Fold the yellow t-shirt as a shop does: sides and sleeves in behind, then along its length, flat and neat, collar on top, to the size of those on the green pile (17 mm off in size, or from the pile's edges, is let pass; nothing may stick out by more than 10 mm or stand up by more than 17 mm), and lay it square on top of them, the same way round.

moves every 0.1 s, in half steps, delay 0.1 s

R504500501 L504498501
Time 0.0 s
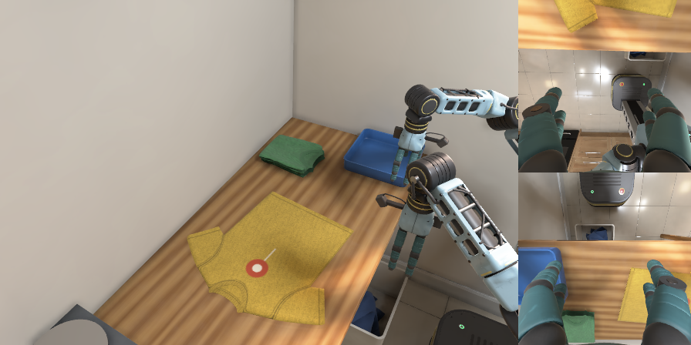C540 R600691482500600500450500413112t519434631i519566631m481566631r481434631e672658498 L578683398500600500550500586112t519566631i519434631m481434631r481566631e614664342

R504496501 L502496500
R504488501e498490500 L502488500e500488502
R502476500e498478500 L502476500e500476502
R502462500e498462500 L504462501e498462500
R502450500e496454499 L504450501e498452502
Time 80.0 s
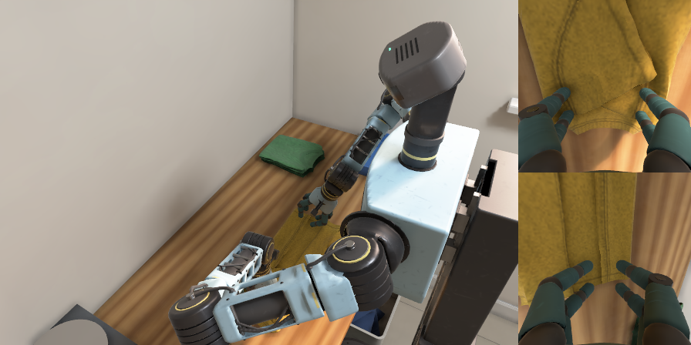C540 R531737478463591521423458548030t519477631i519523631m481523631r481476631e599653515 L491744405501600500585499447095t519556631i519445631m481445631r481555631e470657338

L500502498t500502500i500496500m500497500r500503500
hold
Lt500504500i500494499m500496500r500504500
Li500495499m500497500
Lt500504500i500493499m500496500r500504500
hold
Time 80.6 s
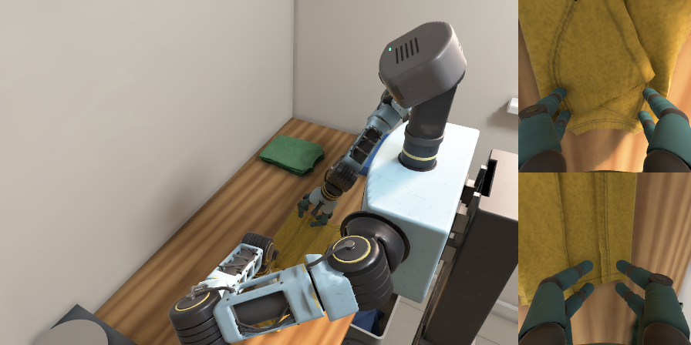C540 R531737478463591521423458548030t519477631i519523631m481523631r481476631e599653515 L491744405501600500585499447104t519560631i519440631m481441631r481559631e470658338

Lt500503500i500494499m500496500r500504500
Lr500503500
Lt500504500i500495500m500496500r500505500
L502502498t500504500i500499501m500496500r500505500
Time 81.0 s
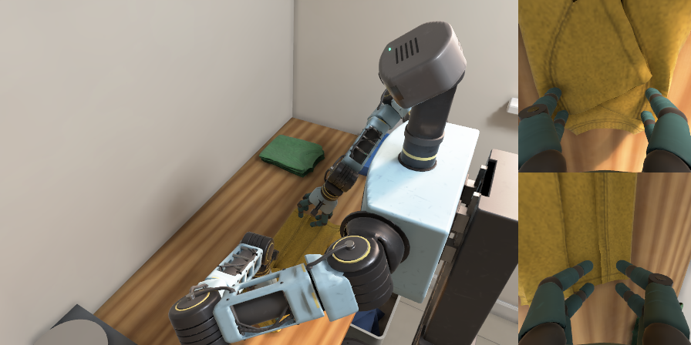C540 R531737478463591521423458548030t519477631i519523631m481523631r481476631e599653515 L491744405501600500585499447112t519563631i519433630m481437631r481563631e470658338

Li500502501m500496500
Lt500502500
Lr500501499
Lt500501499i500502500
Lt500500499
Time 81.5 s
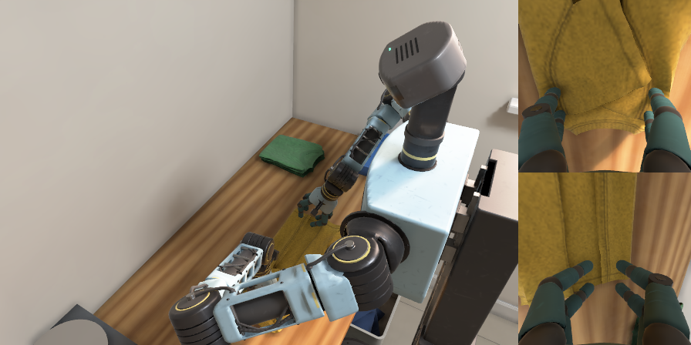C540 R531737478463591521423458548030t519477631i519523631m481523631r481476631e599653515 L491744405501600500585499447112t519567631i519433631m481433631r481567631e470658338

Li500502500
Li500502501m500500499r500500499
Lt500499500r500499500
hold
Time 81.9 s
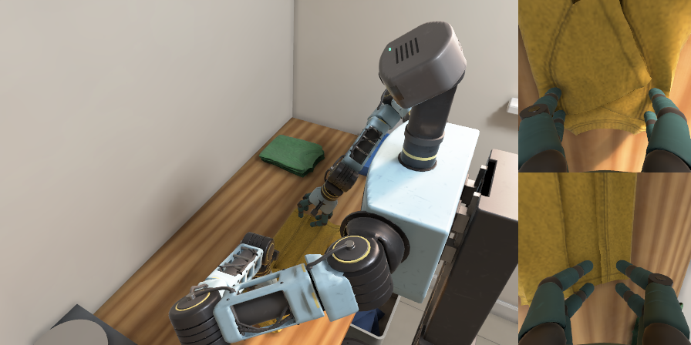C540 R531737478463591521423458548030t519477631i519523631m481523631r481476631e599653515 L491744405501600500585499447112t519567630i519434631m481433631r481567630e470658338

R501496494500496498500t500496500i500504500m500504500r500496500 L500494500
R500492490501490494500 L500482498i500502501
R497488483500482490500m500503500 L500470498
R496484479501476486500 L502462498i500500501m500501500
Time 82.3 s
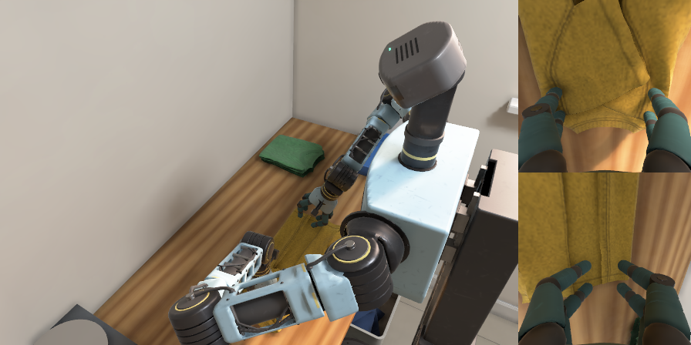C540 R531736477464591520421459546036t519474631i519526631m481526631r481474632e599653515 L491743405501600500585499447112t519566631i519435631m481433631r481567631e470657338

R494480475499472482500 L502456500500494500500i500499500
R495478473500468480500 L502454502500486500500
R493478470498466479500e461482503 L499452508500476502500t500487500i500511499m500513500r500487500
R494476468498464479500e461482503 L497452514500468500500
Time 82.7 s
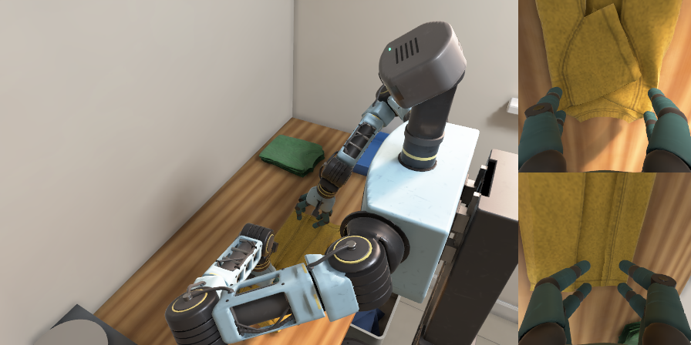C540 R530733473471595514411468532038t519473631i519527631m481527631r481473632e595651515 L491735405501600500587500451112t519566631i519435632m481435631r481566631e469655336

R493476470500462478500 L494452521500464500500t500488500i500510499m500512500r500488500
R493476470500462478500 L493454529500462500500t500488500i500510499m500512500r500488500
R493478470500464480500 L490458535500464502500t500487500i500511500m500512500r500488500
R493478470498468479500 L489462537500466502500t500488500i500512500m500512500r500488500
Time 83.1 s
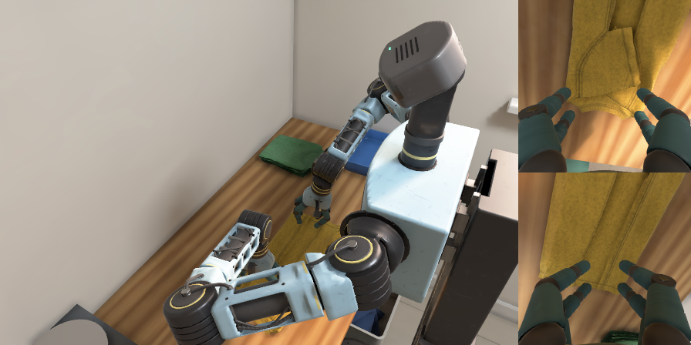C540 R529729468481598508403480511038t519473631i519527631m481527631r481473632e588649516 L490727409500600500596500471084t519549631i519448631m481450631r481551631e469653338

R494480475499472482500 L491466537500470500500t500488500i500512500m500512500r500488500
R496482477499474484500 L492472535500474500500t500488500i500512500m500512500r500488500
R497488481498480487500 L495480528500480500500t500488500i500512500m500512500r500488500
L497488516t500495500i500512500m500511500r500489500
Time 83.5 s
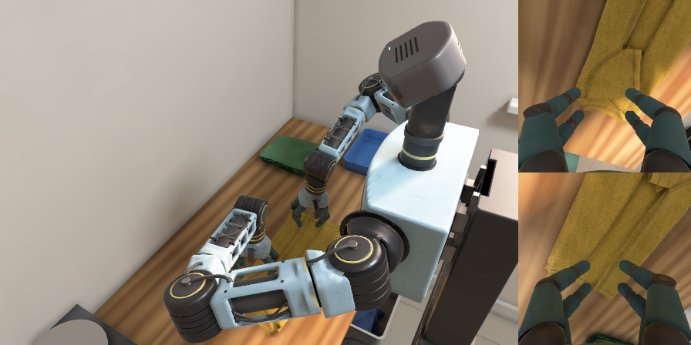C540 R528726464490599505401491494038t519473631i519527631m481527631r481473632e581647515 L488722415500600500599500488055t519533631i519462631m481464631r481537631e468652343

Lt500495500i500505500m500505500r500495500
Li500505500m500504500r500495500
Lt500496499i500505499m500505499r500495499
Lt500489497i500517496m500517496r500483496
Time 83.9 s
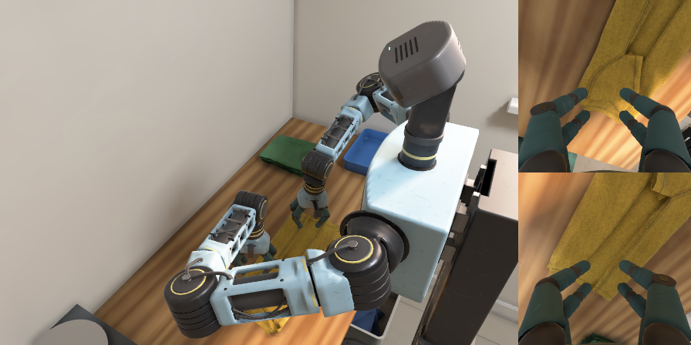C540 R527726463493600504401493491038t519473631i519527631m481527631r481473632e579647515 L488721417500600500600500491041t519527631i519470631m481471631r481529631e468652344

Lt500501500i500502500m500501500r500499500
Lt500503501
hold
R502500500
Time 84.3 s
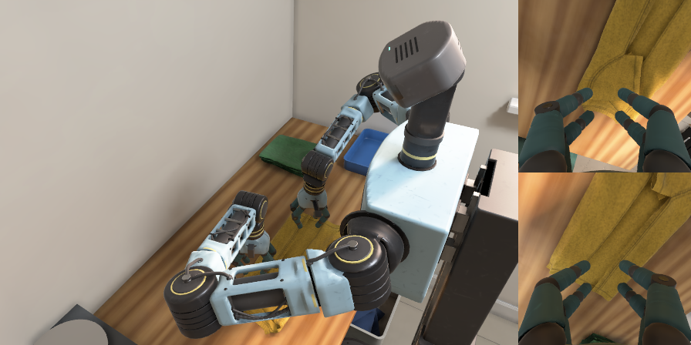C540 R527726463493600504401493491038t519473631i519527631m481527631r481473632e579647515 L488721417500600500600500491035t519526631i519475631m481476631r481525631e468652344

hold
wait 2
B500500499
B499500490
B499501473
